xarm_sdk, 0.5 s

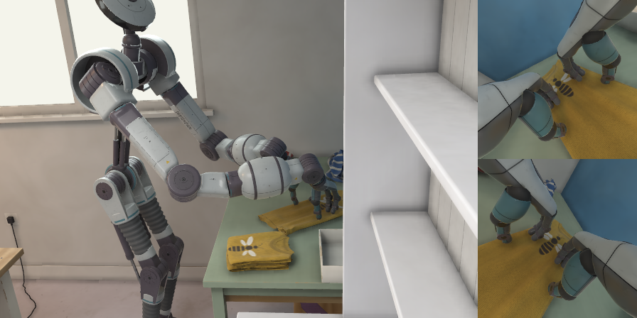R 795 -50 812, 0 -1 -100, 49 87 -1, 48, tips 21 24 153, 29 92 155, 6 92 154. L 704 44 812, 0 -1 -100, -91 -42 1, 48, tips 21 -24 153, 30 -93 154, 6 -92 154. Base. Camera 970 -1756 1685, -27 90 -35, 96 26 -7
right.set_servo_cartesian([795.5, -49.6, 811.8, -179.6, 0.5, 150.8])
right.set_gripper_position(344)
right.move_thumb(21.4, 23.6, 152.9)
right.move_index(29.4, 92.0, 154.7)
right.move_middle(5.8, 92.3, 154.5)
left.set_servo_cartesian([704.0, 44.0, 812.5, 179.6, -0.3, -65.0])
left.set_gripper_position(343)
left.move_thumb(21.1, -24.1, 153.0)
left.move_index(29.7, -92.5, 154.3)
left.move_middle(6.0, -92.5, 154.4)
base.move(0.0, 0.0, 0.0)

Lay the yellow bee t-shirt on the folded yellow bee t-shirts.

right.set_servo_cartesian([796.1, -49.5, 808.2, -179.7, 0.5, 150.8])
right.move_thumb(21.5, 23.2, 152.9)
right.move_index(29.3, 92.2, 154.8)
right.move_middle(5.8, 92.4, 154.4)
left.set_servo_cartesian([704.2, 44.1, 808.3, 179.6, -0.3, -65.0])
left.set_gripper_position(342)
left.move_thumb(21.2, -23.8, 153.0)
left.move_index(29.7, -92.6, 154.3)
